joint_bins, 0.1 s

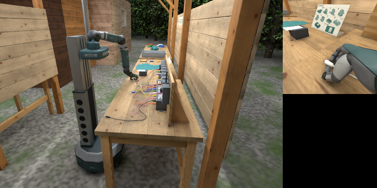R joints -57 92 82 -44 50, 347 503 837, -19 54 -82, 94 33 0, 12, tips 18 27 107, 18 66 108, 6 43 74. Torso joints 915. Base. Camera 622 -1512 1509, -8 92 -39, 100 9 1

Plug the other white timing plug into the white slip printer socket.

128 128 128 128 128 28 127 129 128 128 126 128 128 128 128 128 128 128 128
